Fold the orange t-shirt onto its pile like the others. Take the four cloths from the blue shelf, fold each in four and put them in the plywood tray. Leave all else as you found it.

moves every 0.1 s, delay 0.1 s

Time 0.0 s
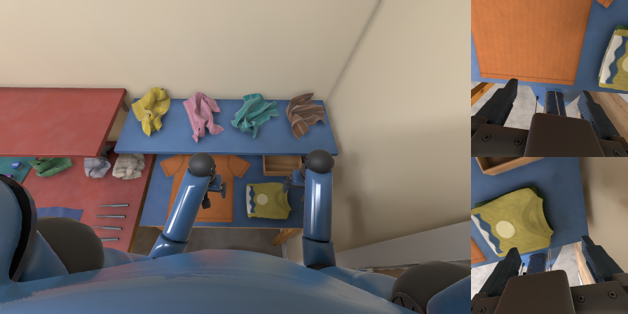C559 R559686320500600500599500489094e553653244 L474686318500600500599500489094e445653248

hold
B499504501
B498513504
B496522507
B496523508
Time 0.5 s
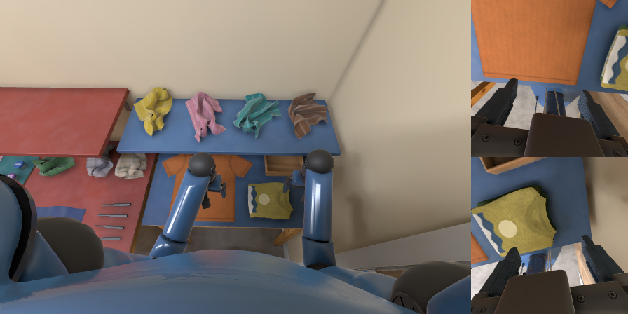C559 R558686320500600500599501489094e551653244 L473686318499600500599501489094e443653247

B497516505
hold
hold
B500499500
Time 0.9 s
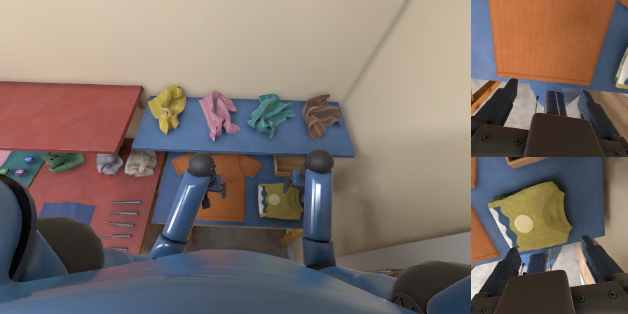C559 R561685320501600500599499489094e557653244 L476686318501600500599499489094e449653248

B500501501
B499503501
B499505502
B499507502
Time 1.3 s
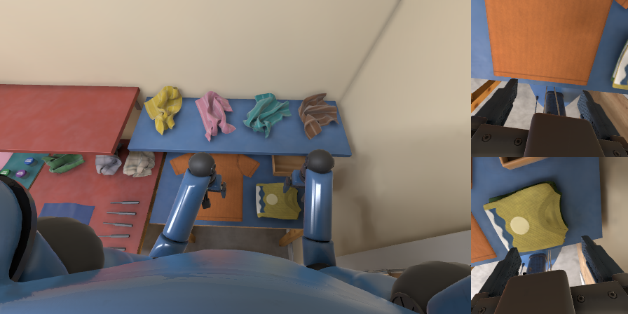C559 R559686320500600500599500489094e552653244 L473686318500600500599500489094e444653247

B499507502
B499507502
B499507502
B498507503
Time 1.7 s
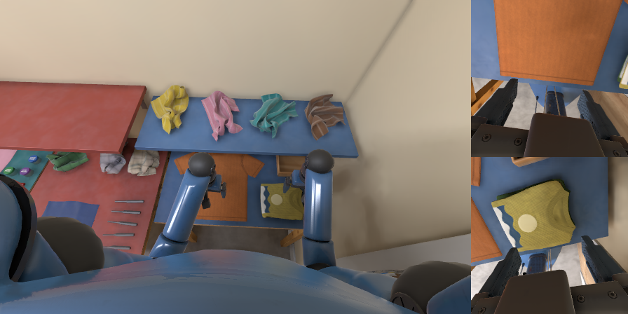C559 R559686320500600500599500489094e553653244 L474686318500600500599500489094e445653247

B498508503
B498509503
B499510503
B498510503
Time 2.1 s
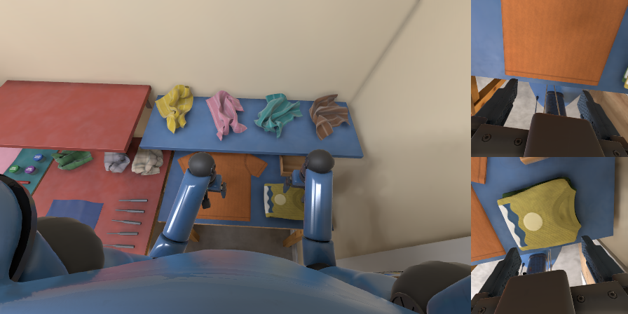C559 R560686320500600500599500489094e554653244 L474686318500600500599500489094e446653248

B498510503
B498510503
B499510504
B498510504
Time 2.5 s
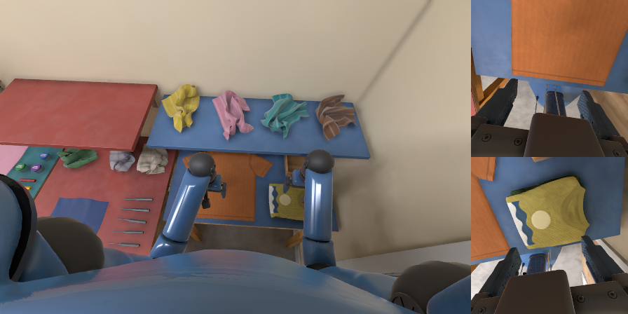C559 R559686320500600500599500489094e553653244 L474686318500600500599500489094e445653248

B498511503
B498511503
B498510503
B498509503
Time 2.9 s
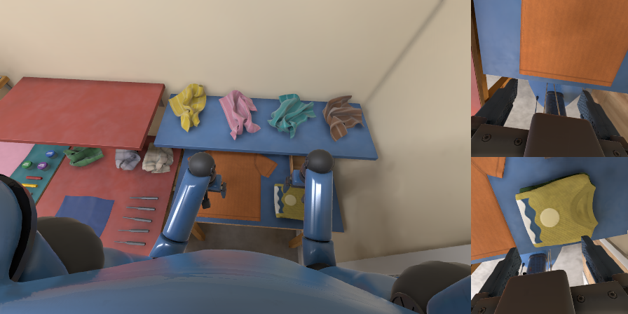C559 R560686320500600500599500489094e554653244 L474686318500600500599500489094e445653247

B499509503
B499509503
B498508503
B498508503
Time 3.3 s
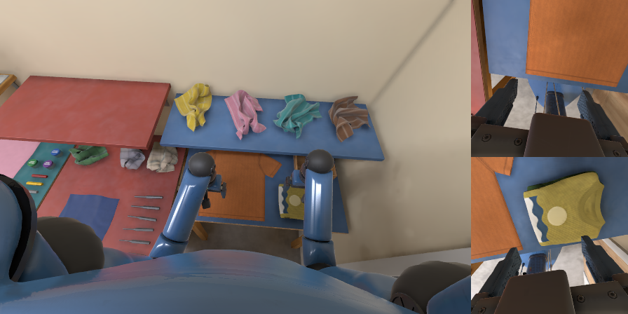C559 R559686320500600500599500489094e554653244 L474686318500600500599500489094e445653248

B499507502
B499507502
B499506502
B499505502
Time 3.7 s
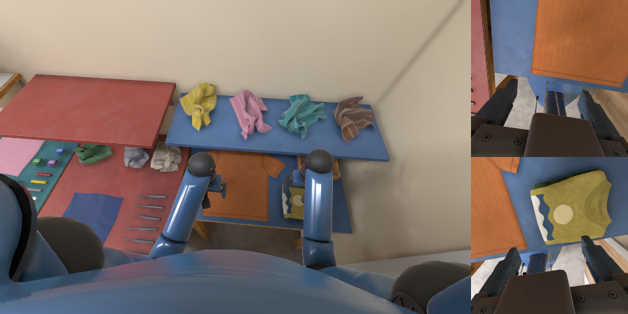C559 R559686320500600500599500489094e554653244 L474686318500600500599500489094e446653248

B499504501
B500503501
B500502501
hold
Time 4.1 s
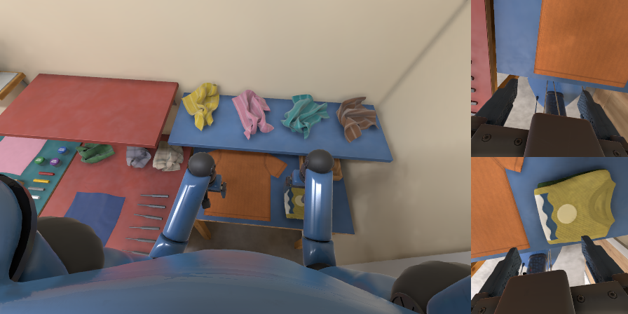C559 R560686320500600500599500489094e554653244 L474686318500600500599500489094e445653248

B500501500
hold
hold
hold
hold
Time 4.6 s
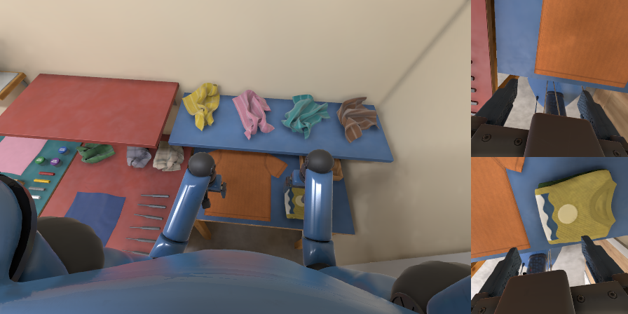C559 R559686320500600500599500489094e553653244 L474686318500600500599500489094e445653247

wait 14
R500501500 L500501500
R500506500e500506500 L500506500e500506500
R500514500e500515500 L500514500e500515500
R500520500e500520500 L500520500e500520500
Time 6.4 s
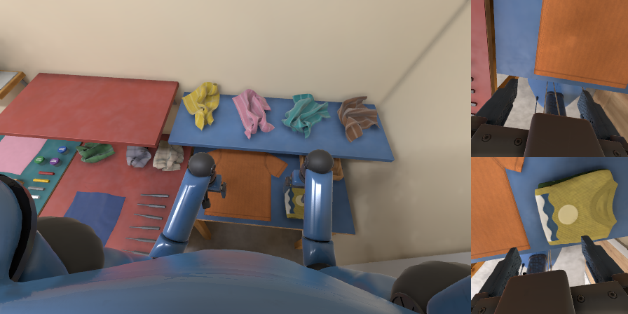C559 R559686320500600501599500489094e553652244 L474687318500600501599500489094e445652248

R500524500e500521498 L500524500e499520499
R500524500e500520498 L500524500e499520498
R500521499e500520499 L500521499e500520499
R500519499e500520500 L500519499e500520500
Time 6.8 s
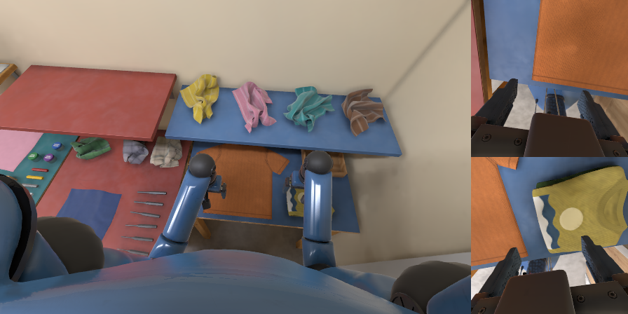C559 R559688320500600500599500489094e553652244 L474688318500600500599500489094e445652247

R500520500e500520500 L500520500e500520500
R500519500e500520501 L500519500e500520500
R500519500e500520500 L500519500e500520500
R500519500e500520500 L500518500e500520500
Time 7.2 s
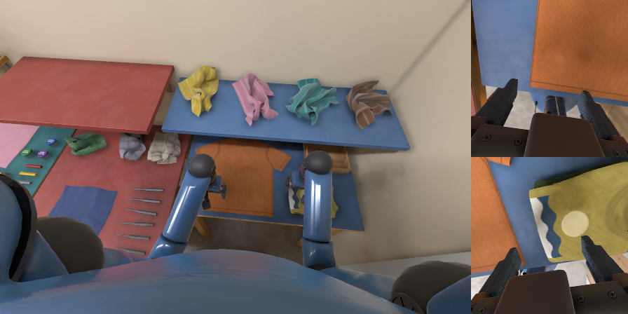C559 R559688320500600500599500489094e553653244 L474688318500600500599500489094e445653247

R500516500e500520501 L500516500e501520501
R500509500e500517502 L500510500e501517502
R500503500
hold
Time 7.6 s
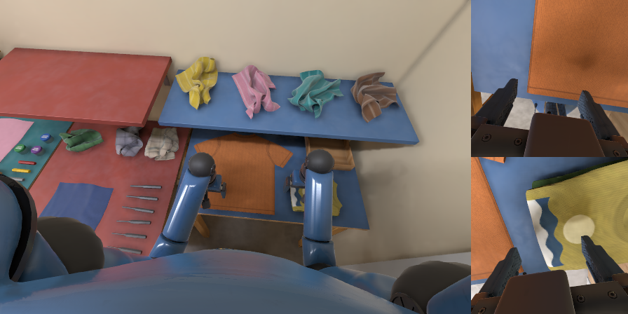C559 R559686320500600500599500489094e553653244 L474686318500600500599500489094e445653247

hold
hold
R493500494503500500493 L508500506504502499493
R486500489506500499485 L516500513508505498485
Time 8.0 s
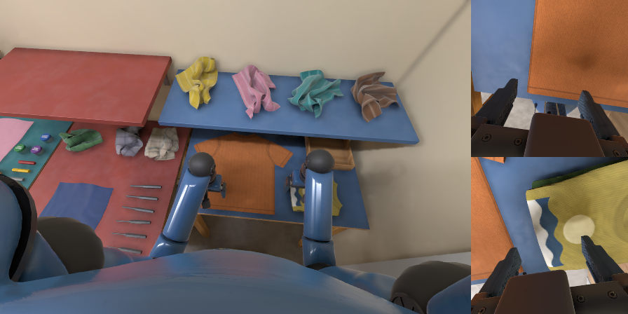C559 R558686319500600502599500489094e553653242 L475686319501600503599500488094e445653247

R484500487506500499500 L519500515509506498500
R484501488506500500479 L520500515509505498478
R485501489507500500500 L522500516509505498500
R486501490507500499492 L523501517509505497486
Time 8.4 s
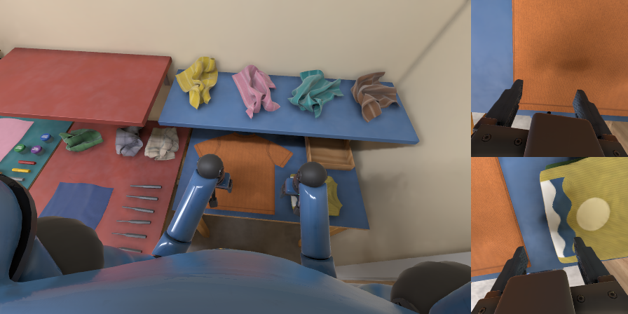C559 R551686314501599512599500489072e553653231 L484686326504599516598499479072e446653250

R487501490507500499500 L523501516509505497500
R487501491507499500493 L523501516510506498493
R488502492506500500500 L524501517510506498500
R489502494506500500493 L525501517509505498492
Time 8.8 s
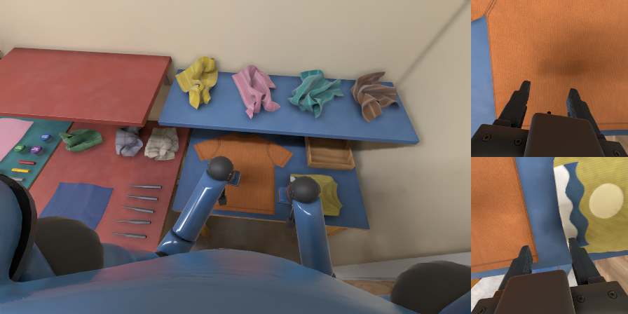C559 R546686310502598521599500489057e555652223 L494687332509596528596499472058e447653251

R489501495507500500500 L526500518509505497500
R490501496506500499497 L527501518509505497500
R492502498504500499500 L528501518507505498500
R492502498502499500497 L528501518504504498494
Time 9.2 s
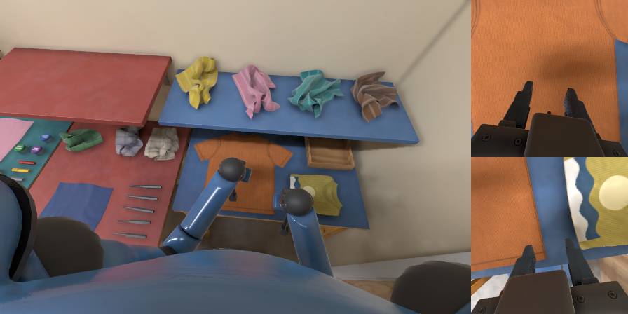C559 R541687308504595530599500489047e558650216 L505687340515591539594500465050e450653254

R492503499 L530502519503503498500
R492503499501500500497 L531503519503503499500
R493504499502500500500 L532503519503503499500
R493504499502500500497 L533503520503503498495
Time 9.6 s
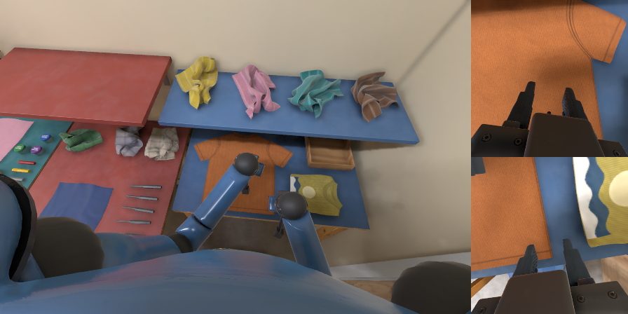C559 R538689308504594533599500490041e561650214 L521689350519588543591500459044e459651264

R493504499 L534503520503504498500
R494505499501500500497 L534504520503504498497
R494506499 L535505521503503498500
R495506499501500500500 L537505521503503498497
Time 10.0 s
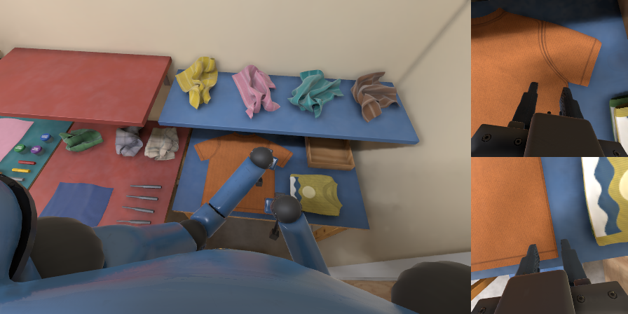C559 R535691307504594534599500490035e562650214 L537691359524586546589500455036e469647274

R495506500502500500500 L538505521503503498500
R496506500502500500495 L539505522503503499497
R497506499 L539505522503503499500
R497506499501500501500 L537505520503503498500
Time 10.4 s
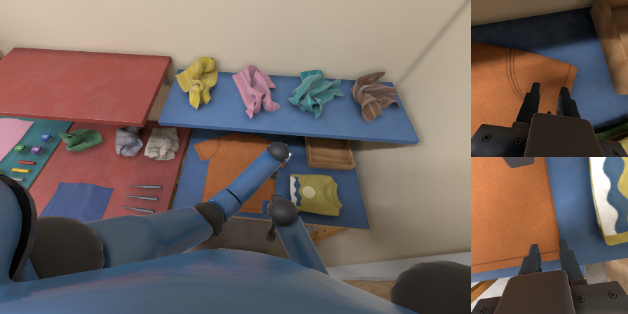C559 R533693307504593536599500489030e563650214 L552693368527583548587500451030e478641281

R498504500 L523503512
hold
hold
hold
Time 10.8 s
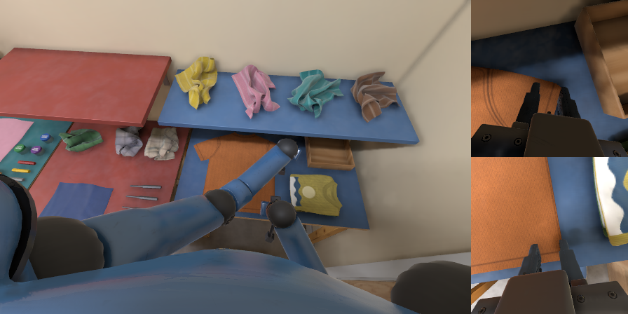C559 R532695307503593537599501489030e564649213 L560694372529582549586500449030e486634288

hold
hold
R500500500
R499501500 L498501500
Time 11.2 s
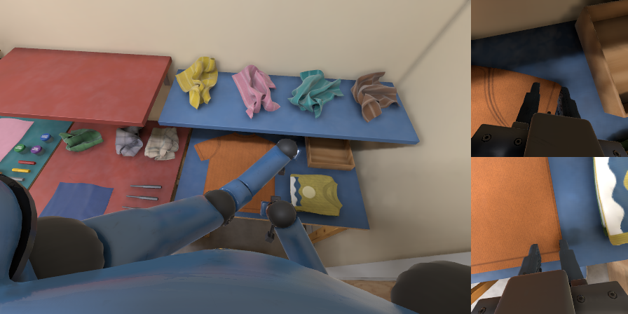C559 R532695307503593537599501489030e564649213 L560694372529582549586500449030e486634288

R499502500 L496502499
R499502500 L496501498
L498500499
R500502500 L499501500
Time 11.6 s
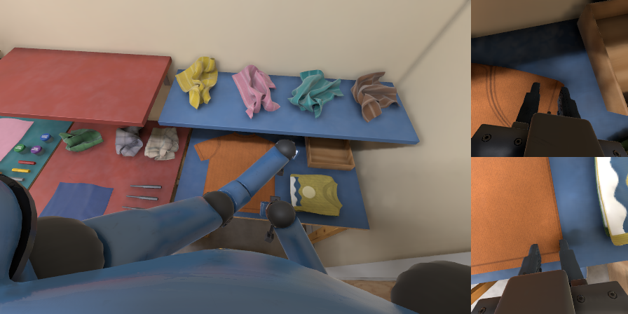C559 R532696307504593537599501489030e564649214 L558695372529582550586500449030e485635287

R500503500 L500502500
R500502500 L500502500
R500502500
R500502500
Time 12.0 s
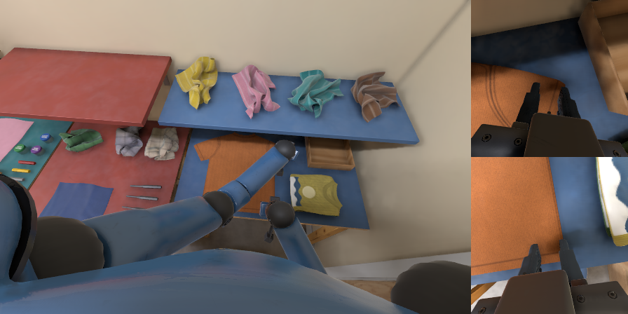C559 R532697307503593537599501489030e564649213 L558696372529582549586500449030e485635287

R500502500 L500501500
R500502499
R500502499 L500501500
R500502500 L500501499
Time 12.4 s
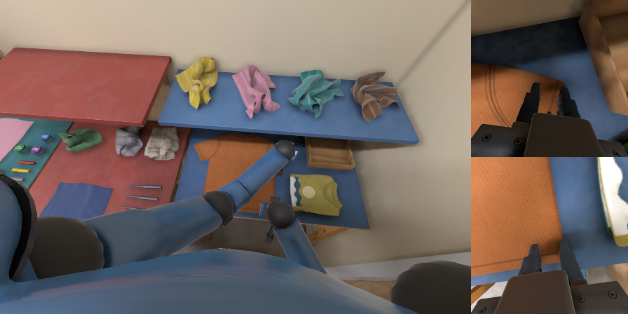C559 R532698307503593537599501489030e564649213 L558696372529582549586500449030e485635287

R499503500500500499495 L499501500500501500495
R498503500 L498501500
R497502500500500500490 L498501501500500500490
R497502500 L498501501
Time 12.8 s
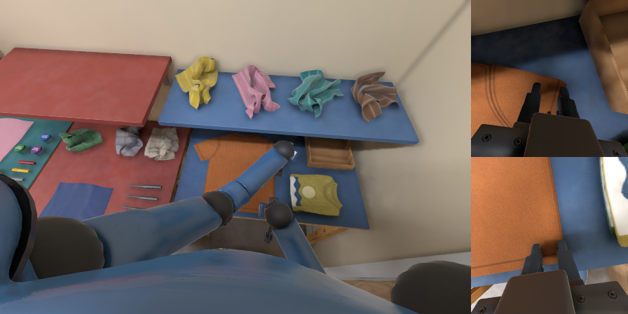C559 R532699307504593537599500489020e564649214 L558697372530582549586500448021e484635287

R498502500500500500494 L498500501500500500495
R498502500 L498501501
R498503500500500500495 L498502502500500500495
R497503500 L497503502
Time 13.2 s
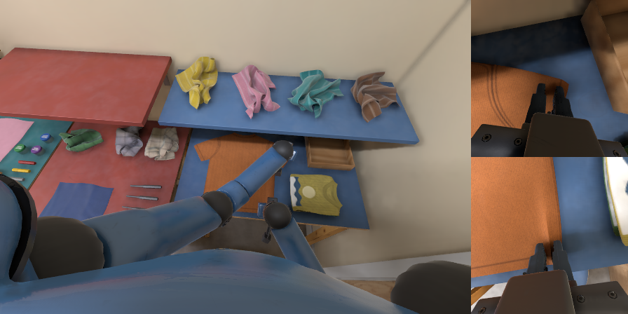C559 R530699308504593538599500489009e564650215 L557697373530582549586500448010e484635288

R498502500499500500497
R498502500 L498503501
R497502500 L498503502500500500495
R497502500 L497502502500500500495
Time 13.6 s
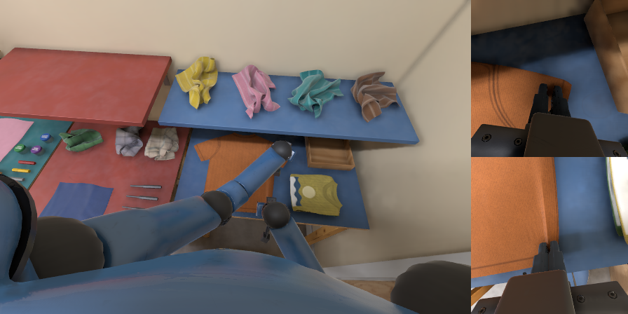C559 R529699308504593537599500489004e564650216 L556698373530582549586500448000e484635288

R498503500 L498503501
hold
L499503500
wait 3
L499497500
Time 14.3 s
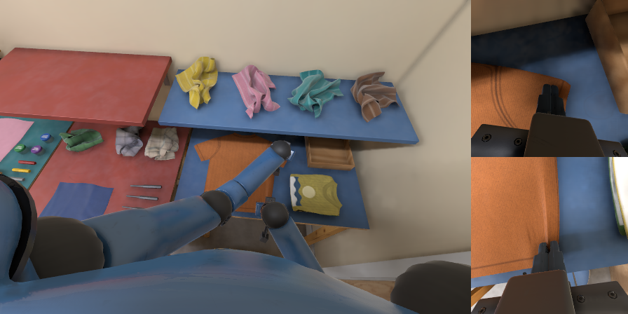C559 R529699308504593537599500489004e564650216 L556698374530582550586500448000e484635288

L499494500499500501510
L500496500497500502500
L500498500494500504520
L499499499492500505500
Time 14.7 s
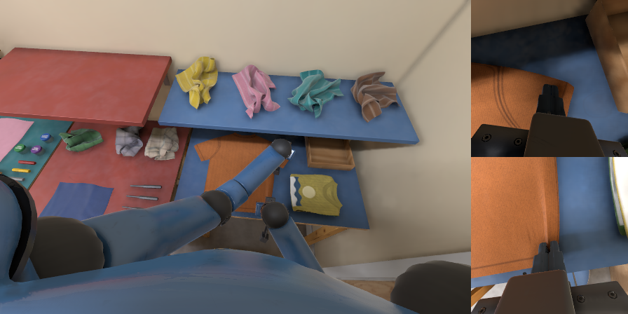C559 R529699308504593537599500489004e564650216 L555697373528583548586500448000e484635289

L499500498492501504523
L498501498493501504500
L497501497493500505510
L497501496492500505500
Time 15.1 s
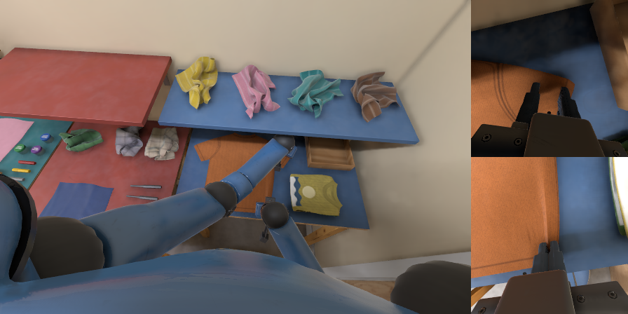C559 R529699308504593537599500489004e564650216 L555697372522590536585500448037e488629294

L497501496493501504500
L498501498496501503500
hold
hold
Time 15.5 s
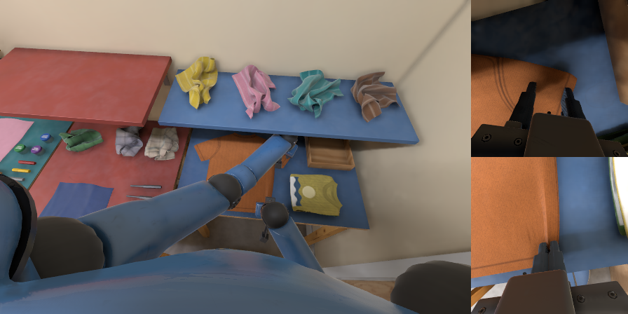C559 R529699308504593537599500489004e564650216 L554697371517594529585501447040e490625297

hold
L500501500
L500502500
L500503500
L500504501
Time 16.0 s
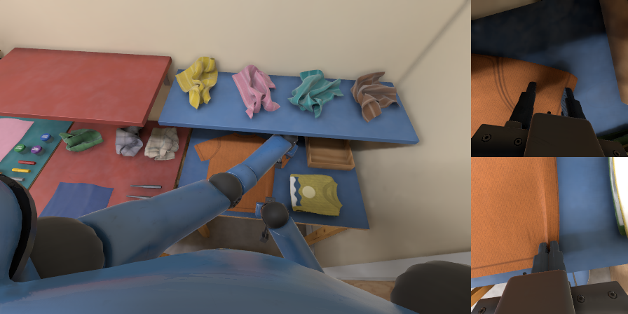C559 R529699308504593537599500489004e564650216 L554698371517594529585501447040e490625297

L500504501
L500504500
L500504500
L500505500
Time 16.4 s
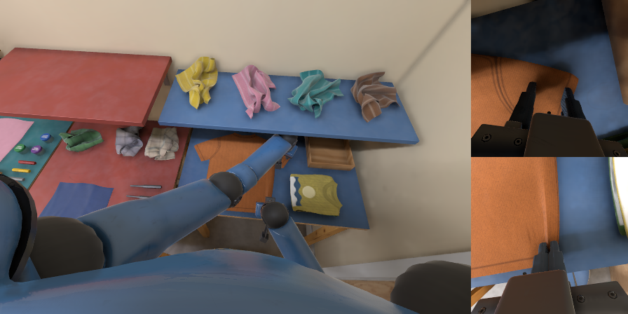C559 R529699308504593537599500489004e564650216 L554699371517594529585501447040e491625298

hold
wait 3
L499504500500500500494
L498504501
L498505501500499500490
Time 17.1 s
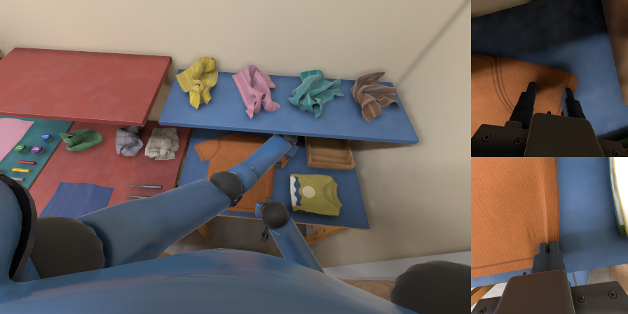C559 R529699308504593537599500489004e564650216 L554699371518594529585500447040e491625298

L497505501
L496505501499500501490
L496505501499500501494
L497505501500500500492
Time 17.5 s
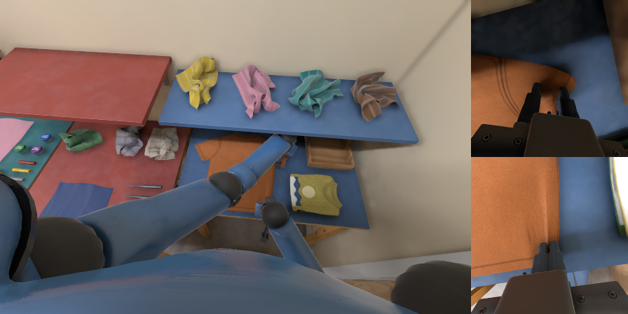C559 R529699308504593537599500489004e564650216 L553699372518594529585500447027e490625298

L497505501
L496505501500500501495
L496505502
L497505501499500501495
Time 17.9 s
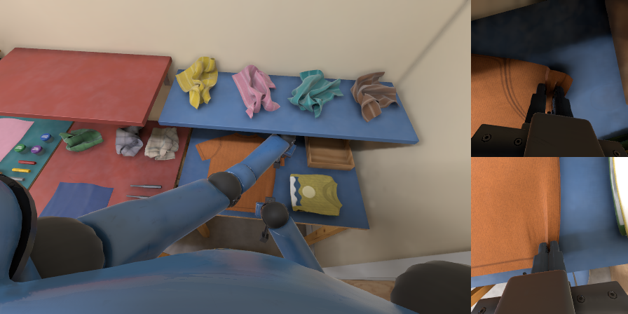C559 R529699308504593537599500489004e564650216 L552699372518594529585500447015e490625298

L496505501
L496505501500500500497
hold
L497505501
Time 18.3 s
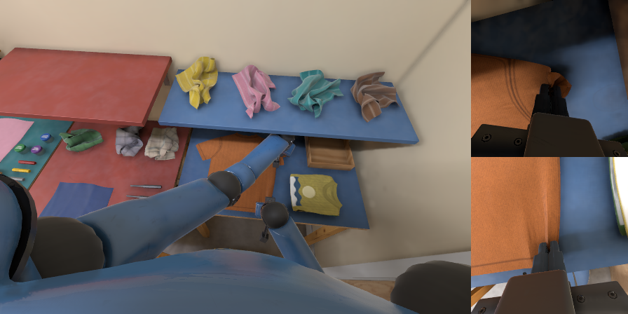C559 R529699308504593537599500489004e564650216 L551699373518594529585500448006e489626298

L496505501
hold
hold
hold
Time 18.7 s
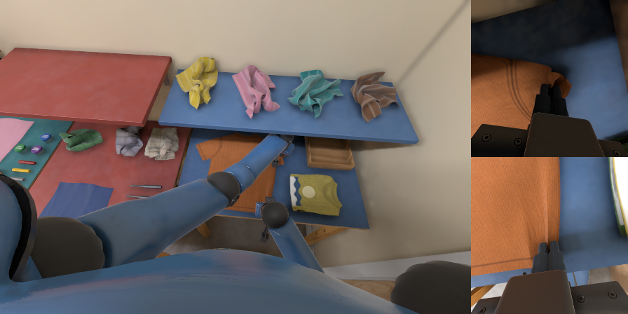C559 R529699308504593537599500489004e564650216 L551699373518594529585500448006e489626298

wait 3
R500500500 L497498501503499499500
R500498500 L497491501506498497500
R499496501500499500500 L497485501508497496495
R498494500 L496484501508497496500
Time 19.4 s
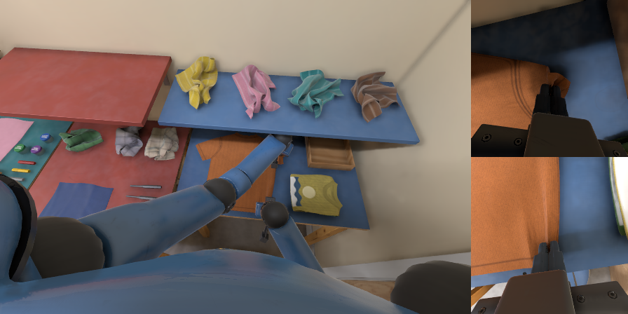C559 R528698307504593537599500489004e564650215 L550696373520592535586501449005e486630294

R498494500 L496486501508497496500
R498495500 L496487501508496495500
R498495500 L495489501508497495500
R498496501 L493492501508497496500
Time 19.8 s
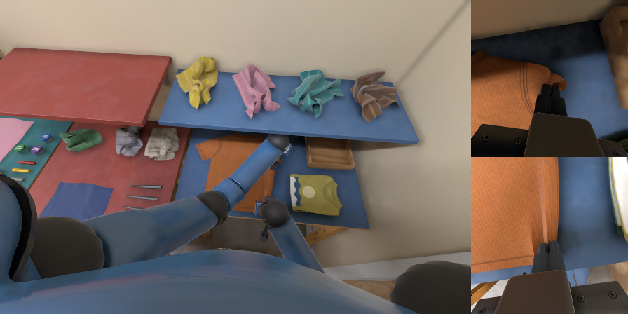C559 R528696308504593537600500490004e564650217 L548690374524585547589500454003e481637288

R497496501 L491493501505497498500
R496496500 L490494501503497499500
R495496500 L488494501502498499500
R495496500 L485495501502498499500
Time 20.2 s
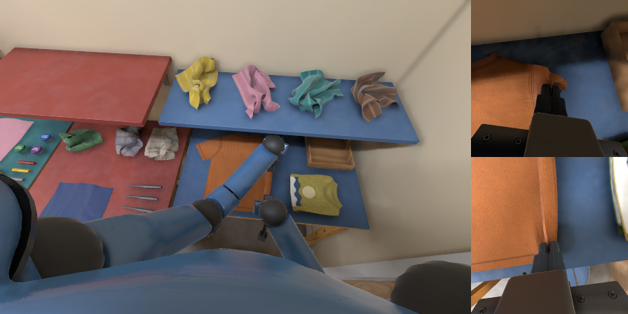C559 R526694308504593537600500490004e564650218 L543687374525580554591500458003e475641283

R494496500 L483495501502498499500
R493497501 L482496501501497500500
R493497501 L481496501501497500500
R493497501 L481497501502498499500
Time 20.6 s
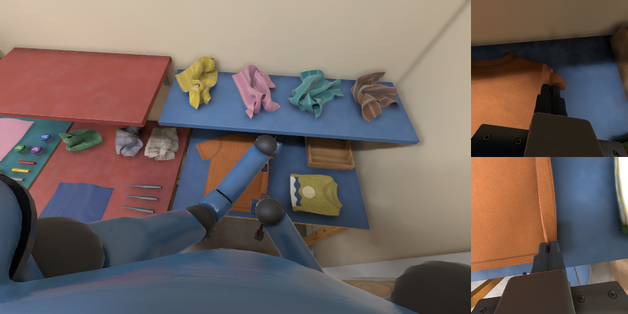C559 R524693308504593537600500490004e564651220 L536685375524579557592500461003e472643280

R494498501 L482498501502498499500
R494499500 L483499501501497500500
R494500500 L484500501500495500500
R494500500 L485501501499494500500
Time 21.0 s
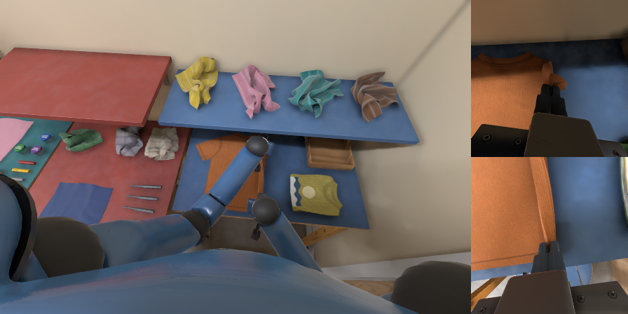C559 R520692309504593537599500490004e563651222 L528684375521578559594500466003e467646277

R494500500 L485502501498493501500
R494501501 L484504501497493501500
R495502501 L484505501497493501500
R495501500 L484505501497493501500
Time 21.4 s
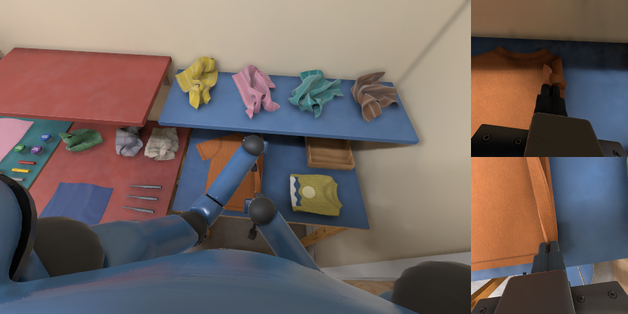C559 R518692309504593537599500490004e562652224 L521686376515580558597500476003e466646277

R494501500 L485506501497493501500
R495502500 L487506501497493501500
R496502501 L489505501498493501500
R496501501 L490505501498494501500
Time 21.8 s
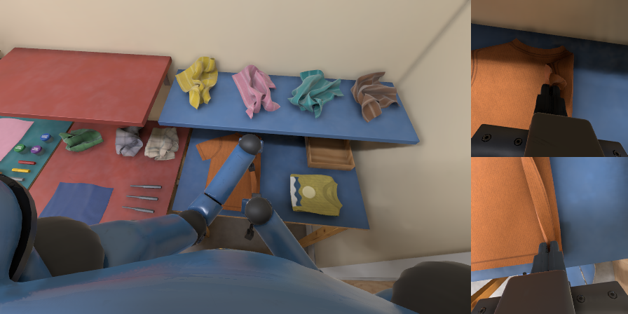C559 R516693309504593537599500490004e562652225 L515688376507583556599501486003e465646278

R496501500 L491506500498496500500
R497502500 L492506500
R497503500 L493506500
R497503500 L494506500
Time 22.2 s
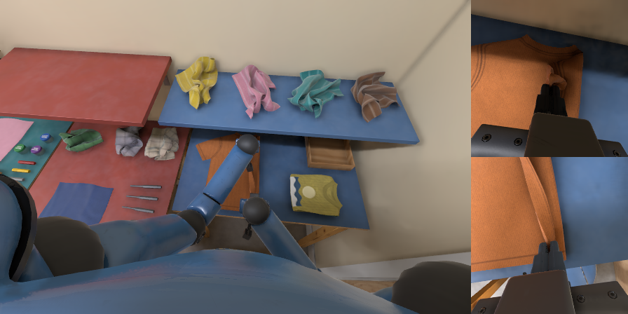C559 R514694309504593537600500490004e562652226 L511691376505584555599500490003e464647277

R498503500 L495506500
R499503500 L496506500
R499503500 L496506500
R499503500 L497506500
